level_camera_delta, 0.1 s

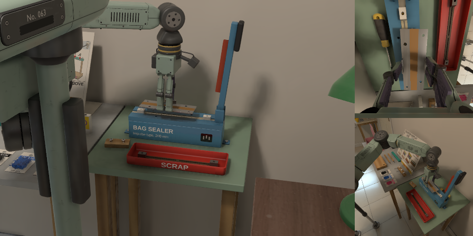R -14 518 1257, 0 100 -1, -26 -1 -97, 55. Base. Camera 642, 1 41 91, 100 -3 0

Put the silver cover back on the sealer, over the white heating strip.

R516506512501494499491 B500500500
